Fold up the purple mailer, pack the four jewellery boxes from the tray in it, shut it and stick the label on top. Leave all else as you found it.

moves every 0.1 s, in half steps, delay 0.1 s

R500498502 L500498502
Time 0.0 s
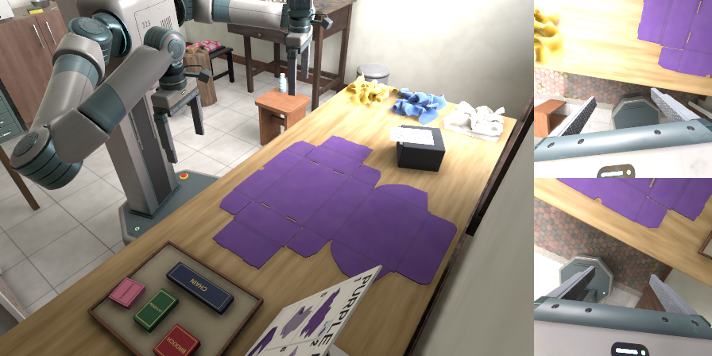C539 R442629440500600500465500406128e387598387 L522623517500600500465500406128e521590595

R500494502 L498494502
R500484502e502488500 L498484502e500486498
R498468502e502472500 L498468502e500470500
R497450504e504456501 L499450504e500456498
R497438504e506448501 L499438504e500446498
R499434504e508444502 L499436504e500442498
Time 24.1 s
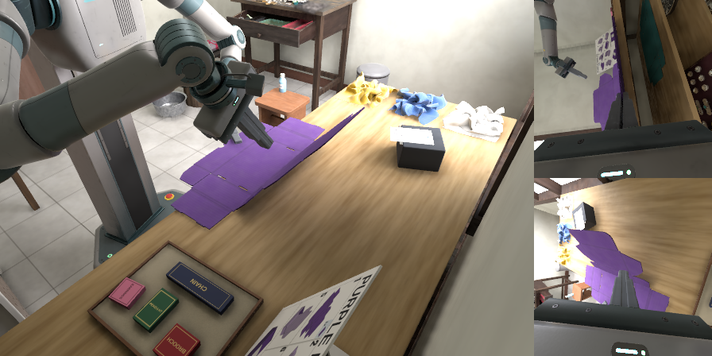C539 R497597394539583540452555432000e391567354 L472654479535500406500600500003e454617619

R469506504497498506500 L502494502513498517500
R454510505495498507500 L502490502518498524500
R448512506494498509500 L500488500521500528500
R446514508494498509500 L498488500523502531500
R446514508496498509500 L498486498526502535500
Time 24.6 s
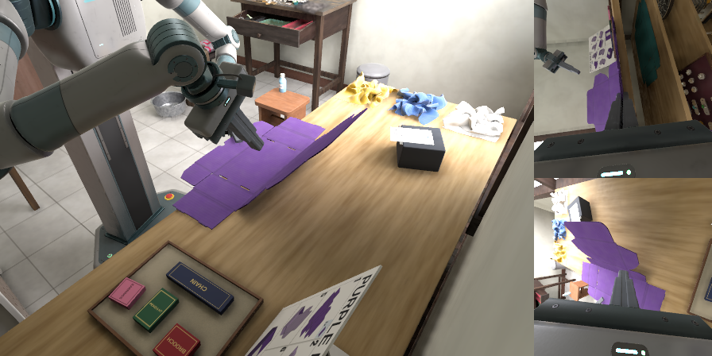C539 R490599394535585538450552431000e387567352 L473652479535513407487599509003e452615622

R443516509494496509500 L498488498529502540500
R441516511494496511500 L500490498532502545500
R439520513494496511500 L505492497536502548500
R438522517494498511500 L514492492537502550500
R443528524494498511500 L523492488539502552500
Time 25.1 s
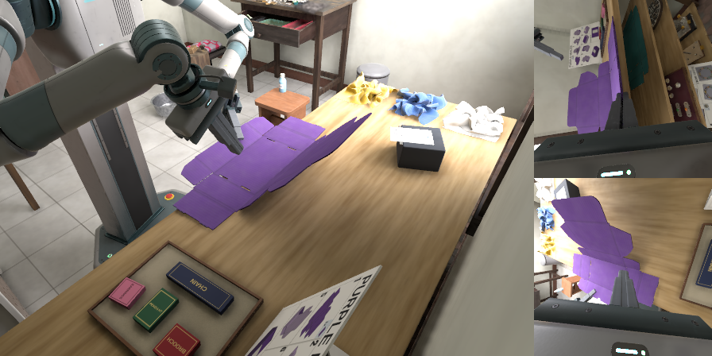C539 R479603396529589535448546428000e381567350 L474649478528539412462589527003e473601617

R449534531494498509500 L532492484539502552500
R458538539494498509500 L539492479538500554500
R465542544495498507500 L545492476538500554500
R468544549495500505500e501512504 L550490473538498554500
R473544548495500505500 L554494474537498550500
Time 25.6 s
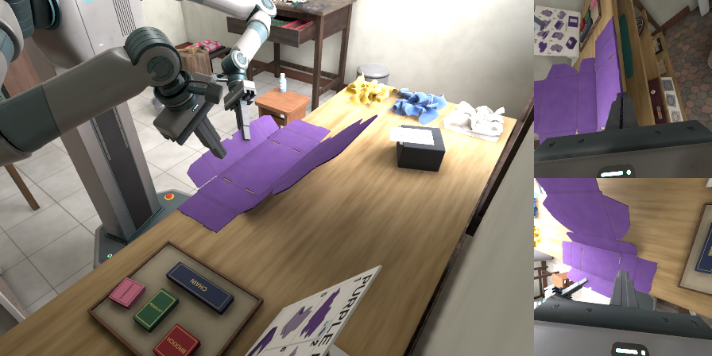C539 R470611404523592531446539425000e379569350 L481647473506568427435558549003e496579602

R477542545495500503500 L554496474536496548500
R479540545495500503500 L554498476533496543500e565372394
R479538547495500503500 L554500476531494541500e549398404
R476540548495500503500 L556500476529494538500e532440417
R476544550495500503500 L551502477528496536500e520478426
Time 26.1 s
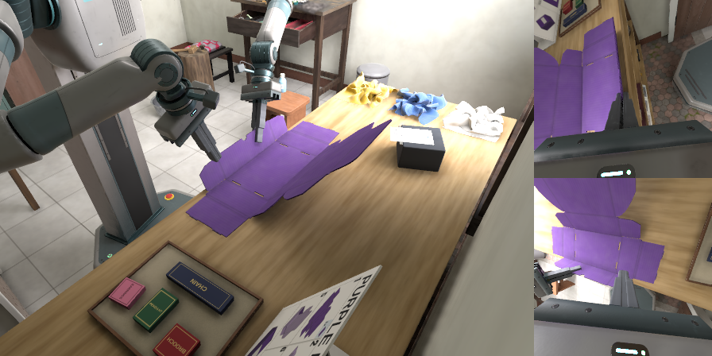C539 R466619412521594528445535424000e380572352 L489646468486580442423528557003e508557583

R476548552495500505500 L545502478526498534500e513502433
R476546552 L536504480523498527500
R479540547495500503500 L528504483518498522500
R484526532 L518504489511498514500
L509504496507498507500
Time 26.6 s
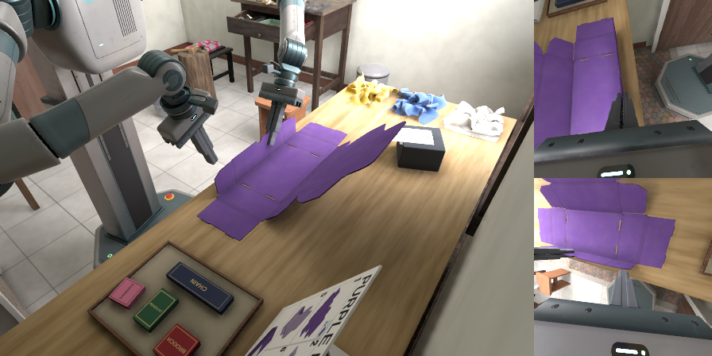C539 R462628421519595525444531423000e382578354 L497645464469583454419503559003e510557573

R494504509
hold
hold
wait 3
R502498500
hold
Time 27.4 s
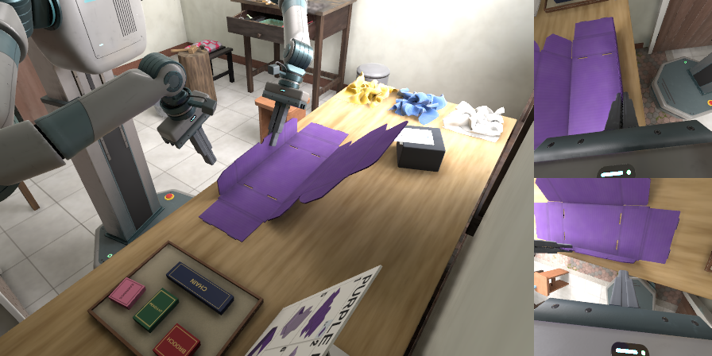C539 R461629423518595525444531423000e383578354 L497645464468584455419500559003e510558572

hold
hold
R503532505
R504566509
R508594510
R511596504
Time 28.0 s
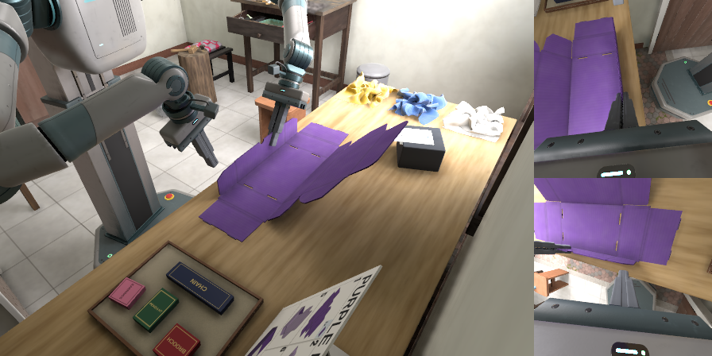C539 R462635423518595525444531423000e383582356 L497645464468584455419500559003e510558572

R525574488
R542546473500500500500
R563520467
R578508474
R591502495
